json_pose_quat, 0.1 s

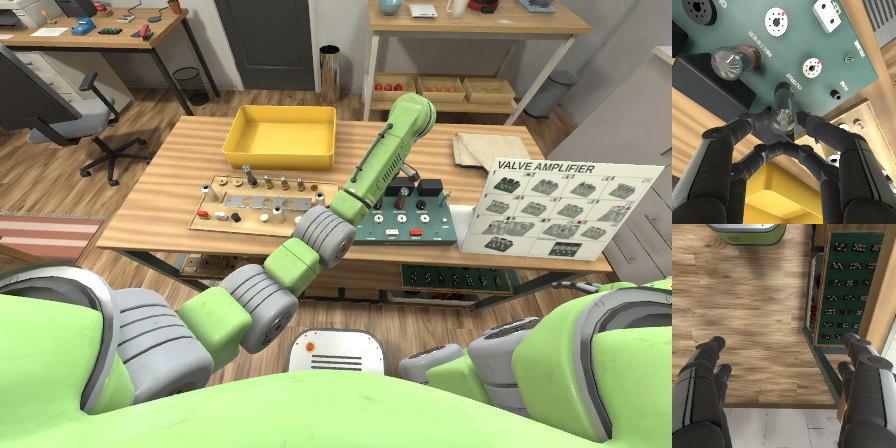R 218 -595 868, 0 0 -100, 100 3 0, 126, tips 18 -74 147, 18 74 147, -18 74 147, -18 -74 147. L 569 -108 923, 12 13 -98, -73 68 0, 22, tips 19 19 146, 18 -20 146, -18 -5 141, -18 5 141. Base. Camera 102 -1 1458, 51 2 -86, 4 -100 0
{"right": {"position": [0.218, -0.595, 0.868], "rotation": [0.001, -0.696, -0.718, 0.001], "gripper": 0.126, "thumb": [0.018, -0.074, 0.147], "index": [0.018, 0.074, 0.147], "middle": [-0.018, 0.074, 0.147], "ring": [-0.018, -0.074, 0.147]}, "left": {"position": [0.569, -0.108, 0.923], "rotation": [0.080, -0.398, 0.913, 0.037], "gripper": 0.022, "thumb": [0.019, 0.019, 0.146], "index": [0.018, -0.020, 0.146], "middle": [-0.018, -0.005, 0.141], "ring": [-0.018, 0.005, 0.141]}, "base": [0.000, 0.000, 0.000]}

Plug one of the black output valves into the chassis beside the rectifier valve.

{"right": {"position": [0.218, -0.594, 0.868], "rotation": [0.000, -0.696, -0.718, 0.001]}, "left": {"position": [0.569, -0.108, 0.926], "rotation": [0.082, -0.399, 0.913, 0.035], "gripper": 0.007, "thumb": [0.019, -0.006, 0.134], "index": [0.018, 0.015, 0.127], "middle": [-0.018, 0.017, 0.127], "ring": [-0.018, -0.017, 0.127]}}
